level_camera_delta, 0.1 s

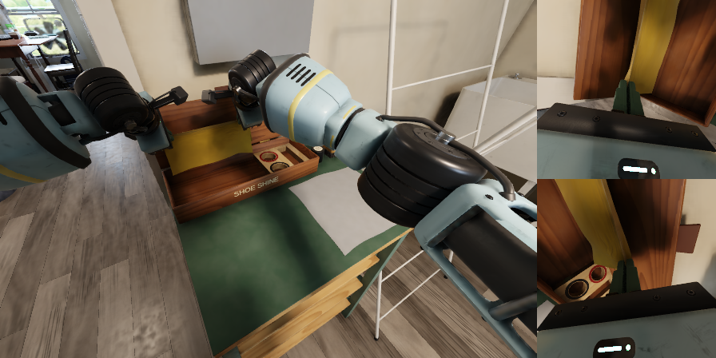R -77 255 567, -23 70 68, -35 -71 61, 3. L -251 257 470, -9 68 73, 35 71 -61, 2. Base. Head -4 40. Camera 443, 0 64 76, 100 0 0

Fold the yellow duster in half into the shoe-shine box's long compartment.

R500500500500500500503 L500500500500500500498 B500500500
